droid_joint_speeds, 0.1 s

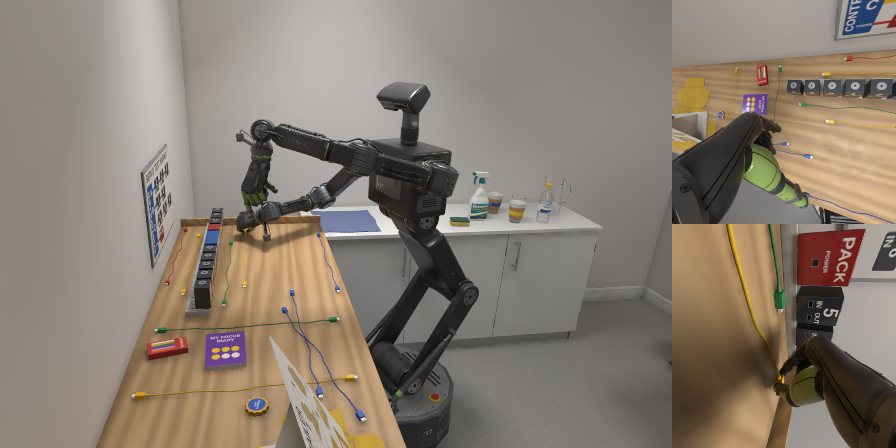R joints 23 39 -29 89 -17 -86 24, 496 -489 18, -21 -75 -63, 95 -31 4, 1, tips 14 36 124, 16 60 125, 7 44 66, -10 40 58, -21 40 53. L joints 107 1 -90 31 92 -100 53, 604 64 324, -45 -19 -87, -80 -35 49, 71, tips 15 12 123, 15 -105 124, 6 -44 75, -10 -40 67, -21 -39 60. Torso joints 440. Base. Camera 1060 1402 781, -44 -83 -35, -89 46 3

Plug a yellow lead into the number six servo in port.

[0.10, 0.18, 0.08, 0.35, 0.18, -0.11, -0.34, 1.00, 0.000, 0.000, 0.000, 0.000, 0.000, 0.000, 0.000, 0.000, 0.000, -0.004, 0.008, -0.010, -0.004, 0.009, -0.009, 0.00, 0.00, 0.00, 0.00, 0.00, 0.00, 0.00, 0.26, 0.000, 0.000, 0.000, 0.000, 0.000, 0.000, 0.000, 0.000, 0.000, 0.000, 0.000, 0.000, 0.000, 0.000, 0.000, 0.000, 0.000, 0.000, 0.00]
